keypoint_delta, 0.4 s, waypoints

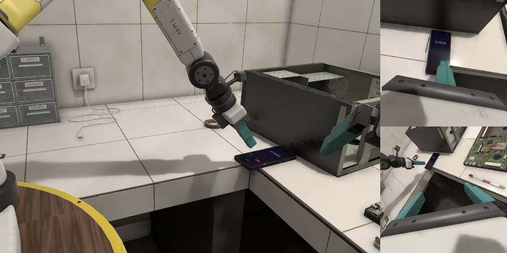R 245 199 373, 3 66 75, 90 31 -31, 110. L 176 372 817, 55 81 20, 34 0 -94, 0. Camera 446, 1 37 93, 100 -2 0

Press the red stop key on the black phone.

R500500500500501500500501500 L530530510502500496499500504
